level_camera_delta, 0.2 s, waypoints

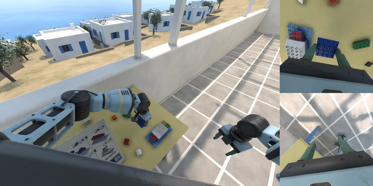R 429 575 207, -1 100 1, 25 1 -97, 72. L 16 634 385, 0 100 0, -66 0 75, 63. Base. Head 10 44. Camera 717, 0 69 72, 100 0 0

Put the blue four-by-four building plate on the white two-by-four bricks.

R500500500 L554499484500500500490 B500500500
